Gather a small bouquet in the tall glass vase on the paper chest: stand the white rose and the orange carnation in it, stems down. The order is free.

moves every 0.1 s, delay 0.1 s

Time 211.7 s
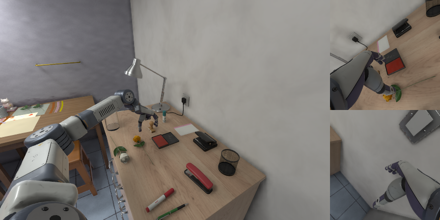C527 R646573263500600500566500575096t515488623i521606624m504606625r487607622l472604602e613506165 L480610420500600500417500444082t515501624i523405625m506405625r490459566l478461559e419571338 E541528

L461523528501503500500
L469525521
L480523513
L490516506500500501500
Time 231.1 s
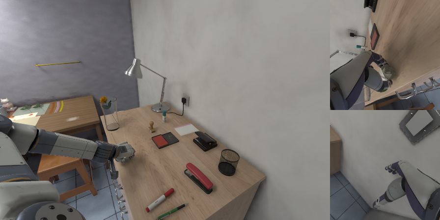C527 R646573263500600500566500575096t515488623i521606624m504606625r487607622l472604602e613506165 L452641392471585545416500445038t514481624i524428625m506428625r490459564l478461558e397546318 E541528

Lr500500497l501499498
Lt501495499m500502500r500499498l500499498
Lt500496499i499502500m500501500
hold
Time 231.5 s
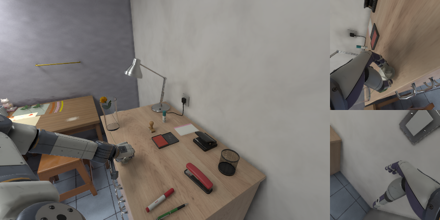C527 R646573263500600500566500575096t515488623i521606624m504606625r487607622l472604602e613506165 L452642392471585545416500445034t515480624i524430625m506430625r490459561l479460555e397547318 E541528

hold
hold
hold
L500487500
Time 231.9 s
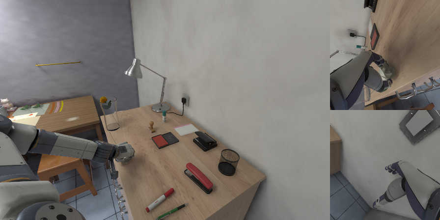C527 R646573263500600500566500575096t515488623i521606624m504606625r487607622l472604602e613506165 L452642392471585545416500445034t515479624i523430625m506430625r490459560l479460555e397546318 E541528

L499473501500499499500
L498460502501497496500
L497454504502494493500m500503500
L497455505504490490500
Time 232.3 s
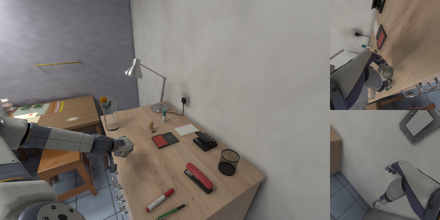C527 R646573263500600500566500575096t515488623i521606624m504606625r487607622l472604602e613506165 L452630393473585545418504443033t515479624i523431625m506430625r490459560l479460555e396541315 E541528

L496461505505488487500
L496466505505488485500
L495468506505487485500t499497500i500502500m500502499
L495470506505487485500
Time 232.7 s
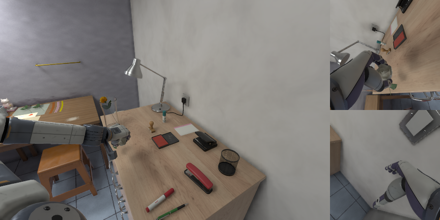C527 R646573263500600500566500575096t515488623i521606624m504606625r487607622l472604602e613506165 L451614395481587546431522431032t515478624i523432625m506431625r490459560l479460555e392536307 E541528

L495470506506487485500
L495470507506487485500t499496500i500502500
L495470508506487486500m500503500
L495471508505487486500
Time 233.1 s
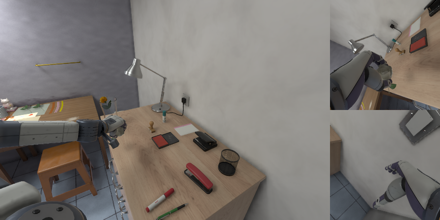C527 R646573263500600500566500575096t515488623i521606624m504606625r487607622l472604602e613506165 L449602398490586550451540423031t514478624i523433626m506431625r490459560l479460555e389538300 E541528

L495471508505487485500
L494471509506487485500
L493471509506487486500
L493472510506487486500
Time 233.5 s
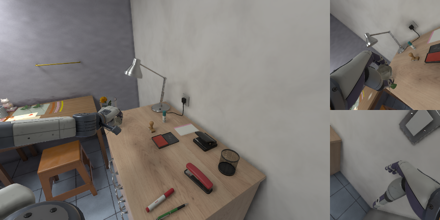C527 R646573263500600500566500575096t515488623i521606624m504606625r487607622l472604602e613506165 L447590402498583556475554419031t514478624i523433626m506432626r490459560l479460555e386542297 E541528

L494472510506487485500
L494473511505488485500t501496500m500503499l500500501
L494472511505487486500r500500501
L493473511506487486500t501497500m500502499
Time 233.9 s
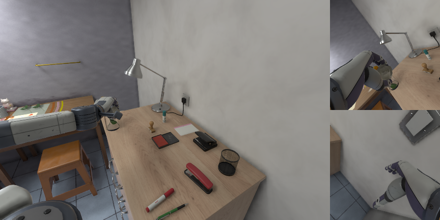C527 R646573263500600500566500575096t515488623i521606624m504606625r487607622l472604602e613506165 L444578406505578562502562421031t514478625i523433626m506432626r490459560l478460555e386545296 E541528

L494473511506487485500t500498499r500500501l501501501
L493473512506487485500r500500501
L493473513505487486500i500500499r500500502l500501501
L493474513505487486500t500496499i500501499l500500501
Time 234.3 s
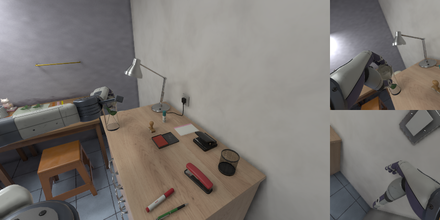C527 R646573263500600500566500575096t515488623i521606624m504606625r487607622l472604602e613506165 L441566412508571570532564431031t515479624i523433625m506432625r490459562l479461556e387549301 E541528

L493475514506487486500t500494499r499500500
L493475514506487485500r500500499l501499499
L493475514506487485500r500500498
L492474515505487485500t500496500m500503499
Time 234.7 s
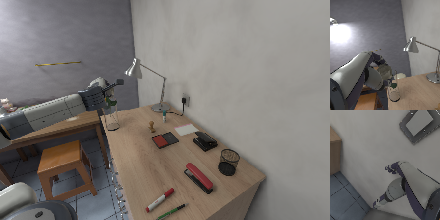C527 R646573263500600500566500575096t515488623i521606624m504606625r487607622l472604602e613506165 L439556417509565576554561442030t515478624i524433625m506432625r490459562l479460556e389551306 E541528

L492476515505487486500
L492476516506487486500
L492476516506487486500
L492477517506487486500
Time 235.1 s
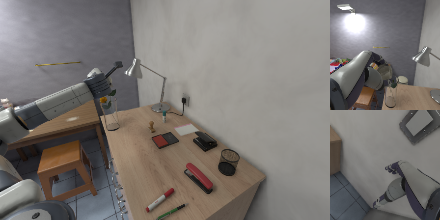C527 R646573263500600500566500575096t515488623i521606624m504606625r487607622l472604602e613506165 L436546423507557582575551458031t515478625i524433625m506432625r490459561l479460556e394553314 E541528

L492478517505487486500
L491478518505487485500
L491478519506487485500
L491479520506487486500
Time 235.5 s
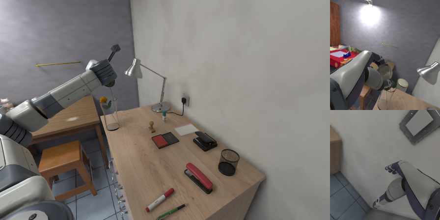C527 R646573263500600500566500575096t515488623i521606624m504606625r487607622l472604602e613506165 L431536432503549587591534478030t515478625i524433625m506432625r490459561l479460556e403554326 E541528

L491480521506487486500
L490480522506487486500
L489480525505487486500
L486480532505489487500e537489526
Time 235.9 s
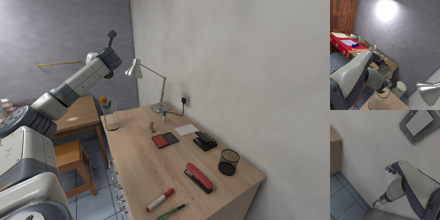C527 R646573263500600500566500575096t515488623i521606624m504606625r487607622l472604602e613506165 L428528440496542590598518495030t515478625i524433625m506432625r490459561l479460556e412554334 E541528

L485481537504491490500e539485523
L485486534503495495500t500495499i500502500r500499499l500500499
L489492527501498498500t500493499i500503500m500504499r500499498
L493497515501499500500l500500498
